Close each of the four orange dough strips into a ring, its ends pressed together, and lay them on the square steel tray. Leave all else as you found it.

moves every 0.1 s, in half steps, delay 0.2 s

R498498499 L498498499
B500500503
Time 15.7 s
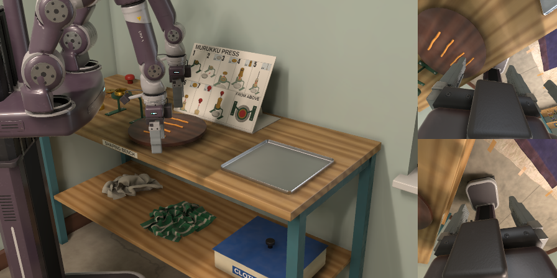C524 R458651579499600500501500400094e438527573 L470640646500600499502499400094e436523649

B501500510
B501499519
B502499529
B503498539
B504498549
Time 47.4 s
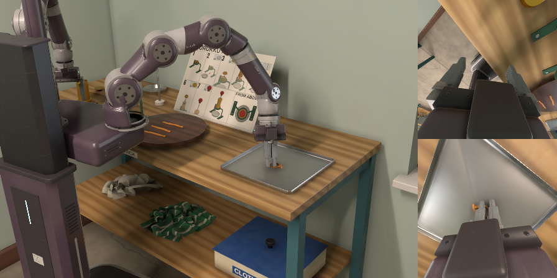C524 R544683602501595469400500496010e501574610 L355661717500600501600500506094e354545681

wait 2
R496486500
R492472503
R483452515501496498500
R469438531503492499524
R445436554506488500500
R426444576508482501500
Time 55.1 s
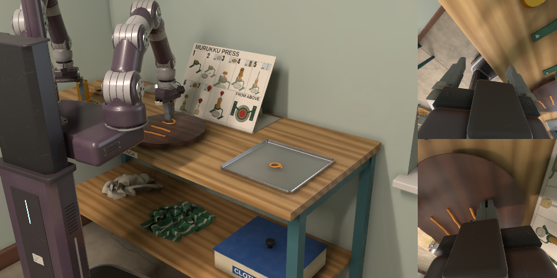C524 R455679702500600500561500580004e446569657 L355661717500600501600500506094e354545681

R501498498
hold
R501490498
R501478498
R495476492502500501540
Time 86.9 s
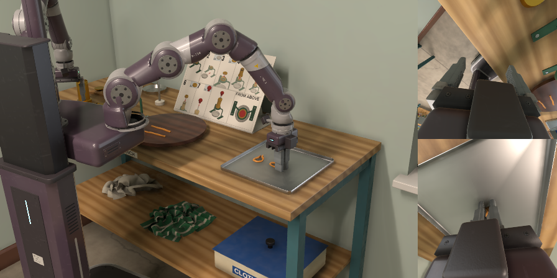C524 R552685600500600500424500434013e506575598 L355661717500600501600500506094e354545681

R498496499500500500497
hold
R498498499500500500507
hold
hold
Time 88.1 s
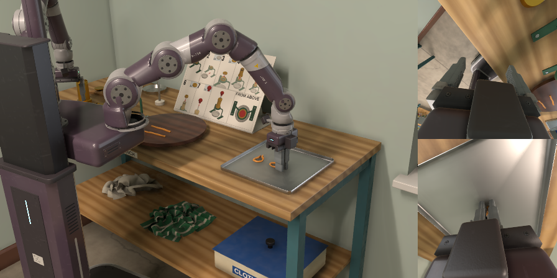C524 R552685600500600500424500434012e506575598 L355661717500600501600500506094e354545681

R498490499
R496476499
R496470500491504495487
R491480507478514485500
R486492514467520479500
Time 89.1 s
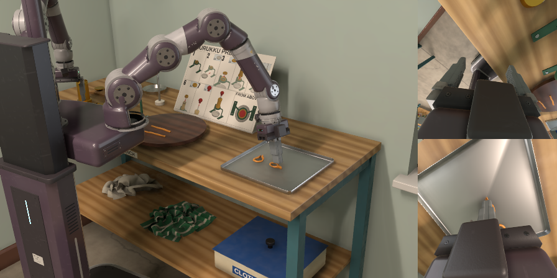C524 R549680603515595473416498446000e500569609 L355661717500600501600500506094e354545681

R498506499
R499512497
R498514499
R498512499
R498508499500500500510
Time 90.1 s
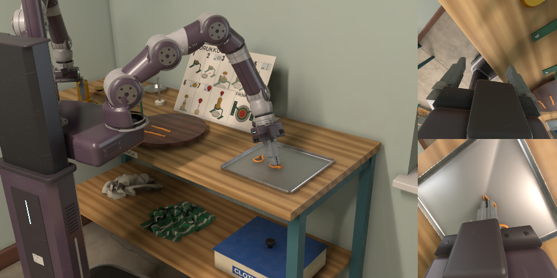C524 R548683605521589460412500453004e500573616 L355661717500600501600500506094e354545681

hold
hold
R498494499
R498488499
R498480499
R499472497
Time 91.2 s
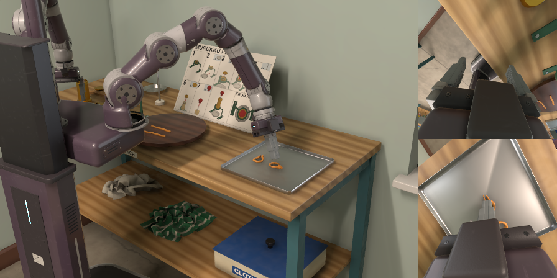C524 R548678605521589460412500453000e498569616 L355661717500600501600500506094e354545681

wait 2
R504502489514496508522
R512506479530490518500
R517508472536486523500
R518508475536486523500
R518506477536486523500
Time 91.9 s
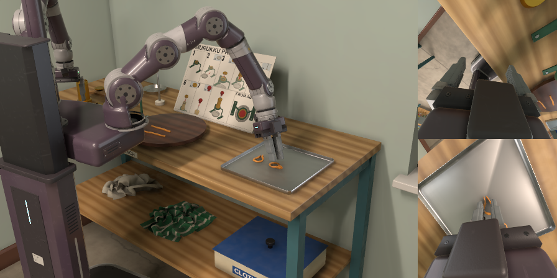C524 R549679603517594469413499451022e500569611 L355661717500600501600500506094e354545681

R514504480535486520500
R509502486525490512500
hold
hold
hold
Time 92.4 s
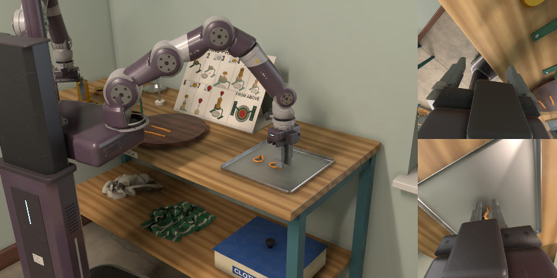C524 R554681598501600499419500441022e505573597 L355661717500600501600500506094e354545681

hold
R494500504500490500500
R493504506499480502500
R494510504499484502500
R497514503500492500500
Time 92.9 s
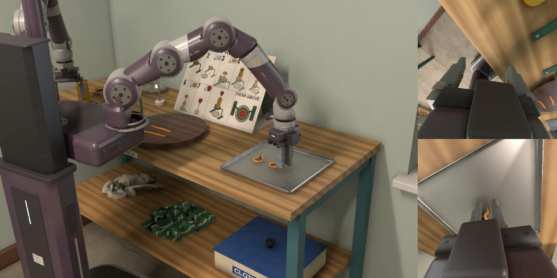C524 R554681598500600500421500439022e505573596 L355661717500600501600500506094e354545681

R497512501
R498510499
hold
hold
hold
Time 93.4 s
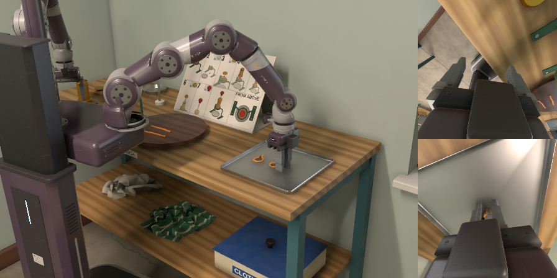C524 R553684599500600500426500433022e506576597 L355661717500600501600500506094e354545681

R498498499500500500485
hold
hold
hold
hold
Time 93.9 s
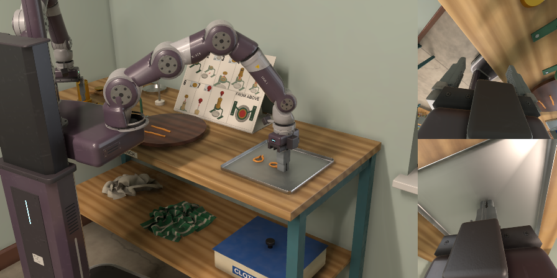C524 R553685599500600500426500433004e506576597 L355661717500600501600500506094e354545681

hold
R498498499500500500511
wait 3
R496488499
R496474499
R498470499
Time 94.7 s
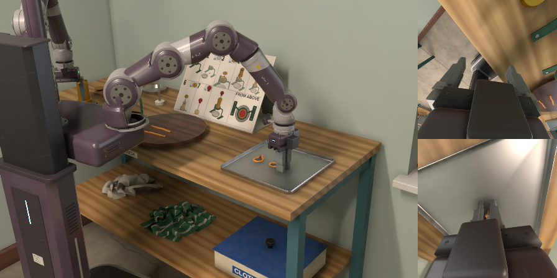C524 R553685599500600500426500433015e506576597 L355661717500600501600500506094e354545681

R498482499
hold
hold
R497486501
R492472503
R478454513500496500500
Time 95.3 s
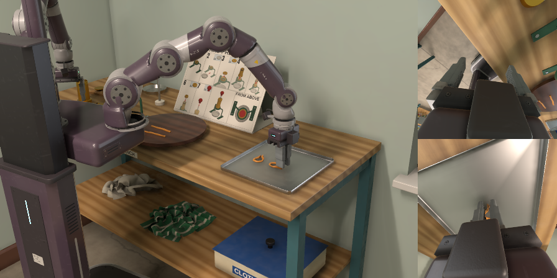C524 R553681599500600500426500433015e505573597 L355661717500600501600500506094e354545681

R460444525500488500500
R438444545500466500500
R419450559500444500519
R408462566500432500500
R408474566499430502500
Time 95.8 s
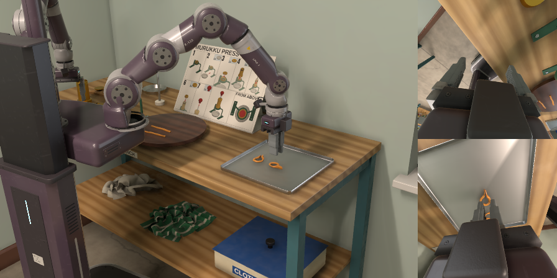C524 R546670604500600500434500425015e498562600 L355661717500600501600500506094e354545681

R408484566499428502500
R411488564499428502500
R414492563501428503500
R414494561501428503500
R417498560501428503500
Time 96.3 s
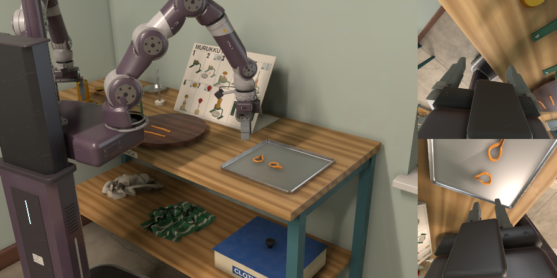C524 R525664620501600499483499401034e483550609 L355661717500600501600500506094e354545681

R418498558499426502500
R420500557499428502500
R422502558502428501500
R425504555501428503500
R426502553501428503500
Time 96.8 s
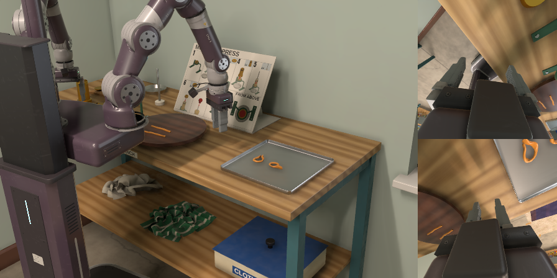C524 R504663635501600499546499411034e472546618 L355661717500600501600500506094e354545681

R426504553501428503500
R426504553502428501500
R426504553502426501500
R429504552502428501500
R428506554501428503500
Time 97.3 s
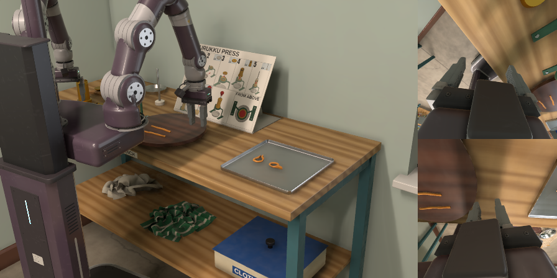C524 R483664651501600499593499463034e462545627 L355661717500600501600500506094e354545681

R426506553499428502500
R426506553499428502500
R426508553502428501500
R425508555502428501500
R425506555501430503500
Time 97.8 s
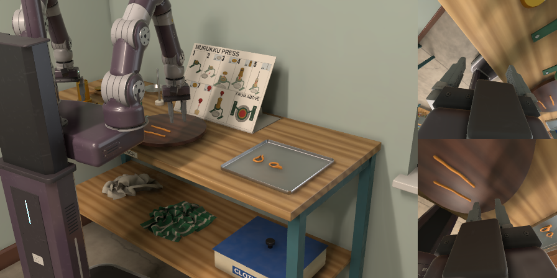C524 R465666665501600499597500525034e452546636 L355661717500600501600500506094e354545681

R429506550501442503500
R437506547501456503500
R453504533502472501500
R468502522502484501500
hold
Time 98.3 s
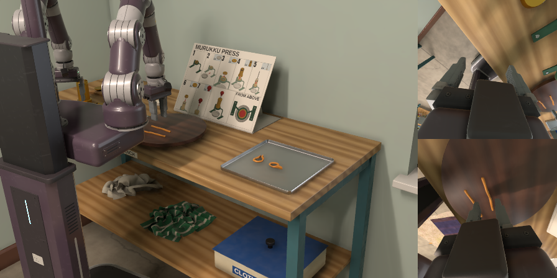C524 R447668678501600499570500572034e442550644 L355661717500600501600500506094e354545681

R497500503
hold
hold
hold
hold
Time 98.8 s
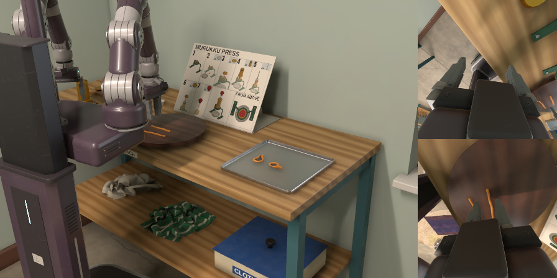C524 R443668681500600500565500576034e439551645 L355661717500600501600500506094e354545681

R501498496
hold
R501500496
hold
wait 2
R486518514500496500486
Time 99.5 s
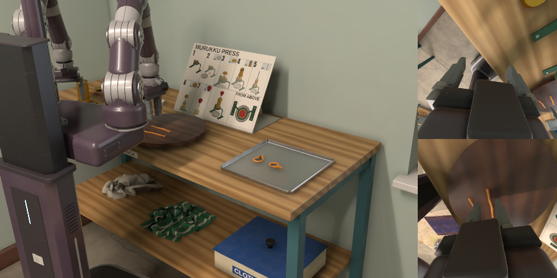C524 R443669681500600500565500576034e439551645 L355661717500600501600500506094e354545681

R472538528499492502500
R473546526
R483540517502496501500
R493526506
R498516499
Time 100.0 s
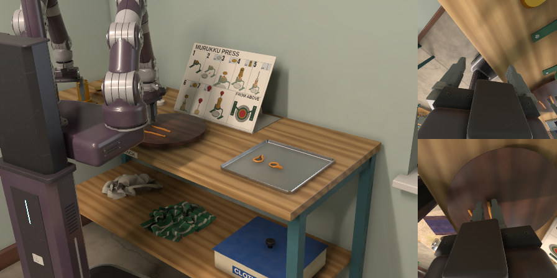C524 R439676685500600499562501579020e437557651 L355661717500600501600500506094e354545681

hold
R501502498500500500500
hold
hold
R501498498500500500487
hold
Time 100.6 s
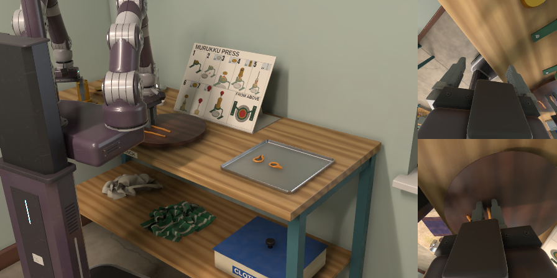C524 R438679686500600500561500579020e437560654 L355661717500600501600500506094e354545681

hold
hold
R501498498500506500500
R504498501502530501500
R507498503502556501500
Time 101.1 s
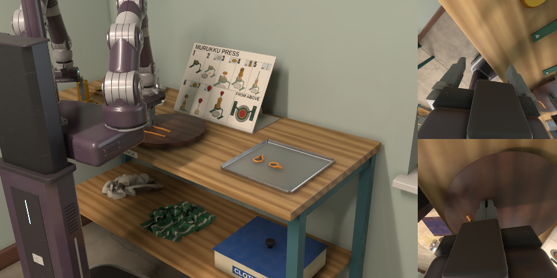C524 R438679686500600499561500579004e437560654 L355661717500600501600500506094e354545681

R509498504500570500500
R511500504500572500500
R514500503500574500500
R516498502500574500500
R518498503500574500500
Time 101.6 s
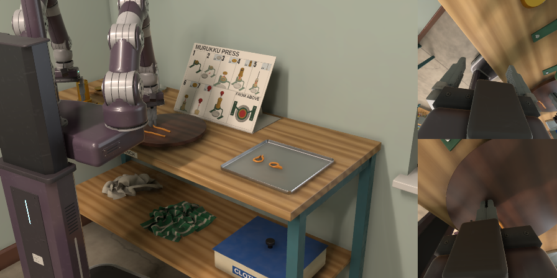C524 R440679688500600500593500537004e438560654 L355661717500600501600500506094e354545681

R519498501500572500500
R522498500502574501500
R522498498502574501500
R525500497500574500500
R526498493500574500500
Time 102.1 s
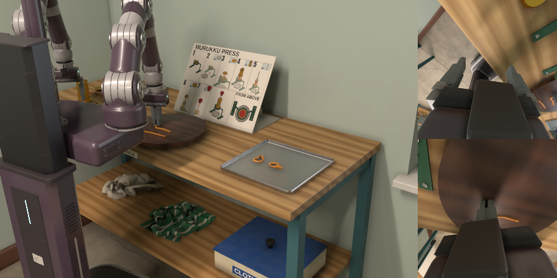C524 R445679688500600500596500472004e441561654 L355661717500600501600500506094e354545681

R527498491500572500500
R527498491500572500500
R528500489500574500500e520496503 Le501500498
R527498485502574501500
R528498483502574501500
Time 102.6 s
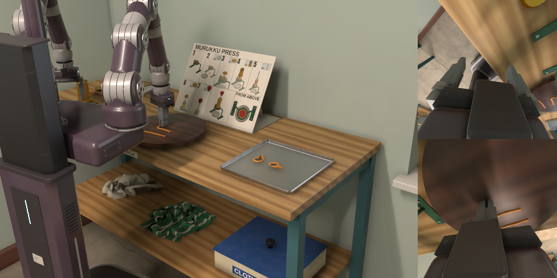C524 R452679687500600499558500419004e445561654 L355661717500600501600500506094e354545681

R527500480500574500500
R528500478500572500500
R526498478500572500500
R526498476500572500500
R525498475500572500500
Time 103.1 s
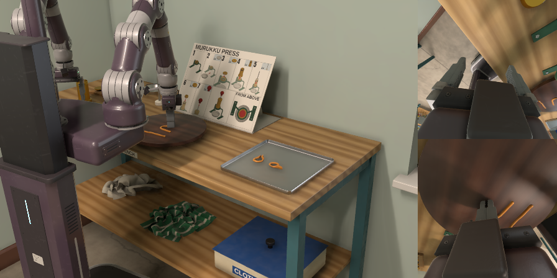C524 R459679683500600500495500400004e450560653 L355661717500600501600500506094e354545681

R523498473500572500500
R523498474500566500500
R518498481500542500500
R511500487500518500507
R505500493
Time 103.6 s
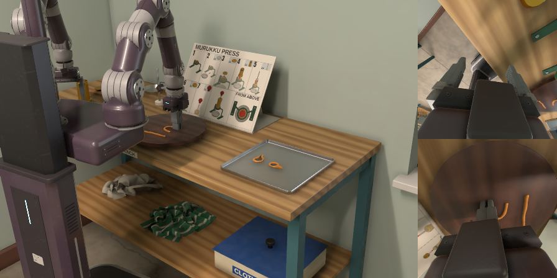C524 R465679677499600500438500421004e455558650 L355661717500600501600500506094e354545681

hold
hold
R501496498
R501486498
R500476496500498500540
R493478484500500500540
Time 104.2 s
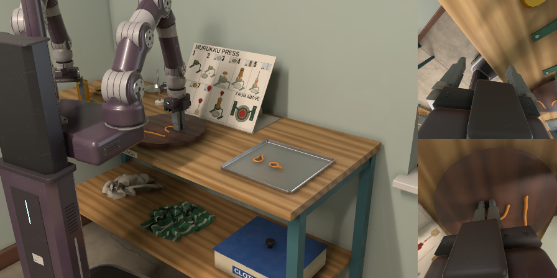C524 R466679676500600500436500423011e456558649 L355661717500600501600500506094e354545681

R486488475500500500540
R485498473500500500515
R489500479
hold
R498500495
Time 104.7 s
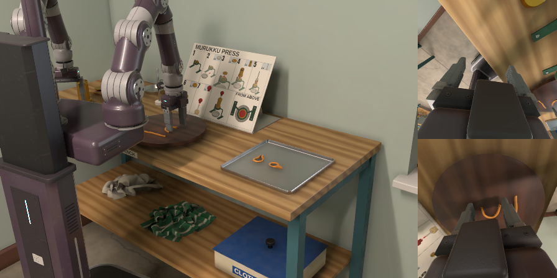C524 R464676672500600500436500423062e454554646 L355661717500600501600500506094e354545681

hold
hold
R498506499
R496514500500502500500
R496516500
R498512499
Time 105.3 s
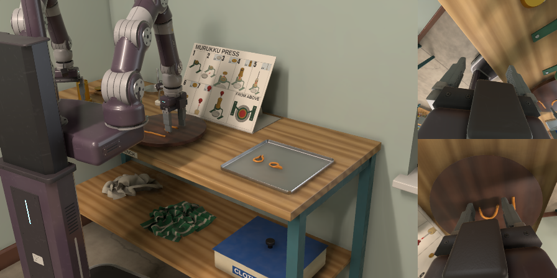C524 R463676671500600500436500423062e454554646 L355661717500600501600500506094e354545681

hold
hold
R499500497500500500461
hold
hold
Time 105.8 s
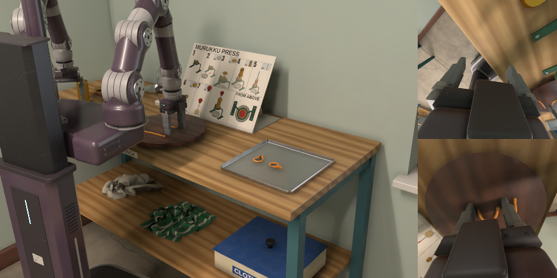C524 R463679671500600500435500424062e454556648 L355661717500600501600500506094e354545681

R501498498
R501498498500500500490
R501498498500500500490
R501498498500500500496
hold
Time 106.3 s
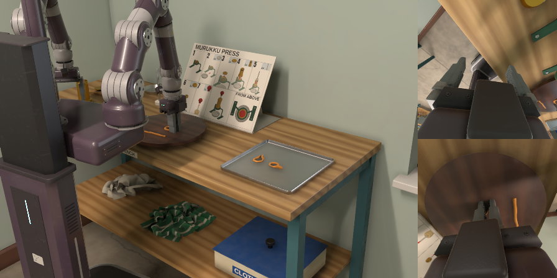C524 R462679671500600500435500424013e454557648 L355661717500600501600500506094e354545681

hold
hold
R499484497497500497505
R496470499495500492500
R487468506487500484500
R475480510481500478500
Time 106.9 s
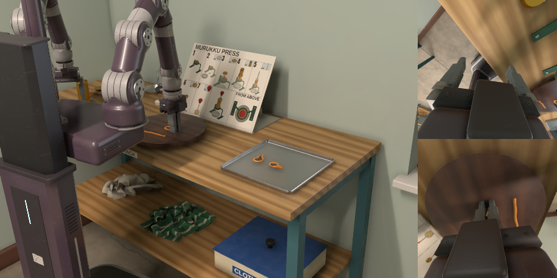C524 R463678671500600499435499424013e454556647 L355661717500600501600500506094e354545681

R469494514478500474500
R469504514478500474500
R481514510484500481500
R493520502493500491500
R500522496497500497500
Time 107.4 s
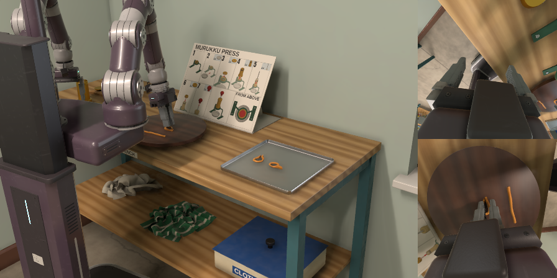C524 R457674674519597483435499424013e441557652 L355661717500600501600500506094e354545681

R501516496
hold
hold
hold
R500500500
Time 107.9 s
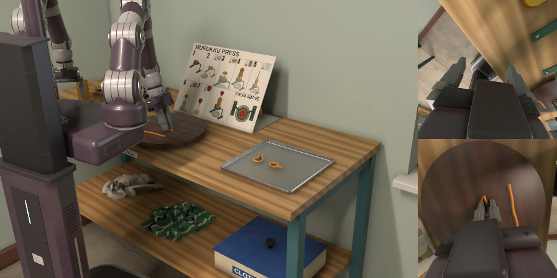C524 R456678674524595479435500424013e439562656 L355661717500600501600500506094e354545681

R500498500
hold
hold
R500498496502500501494
hold
hold
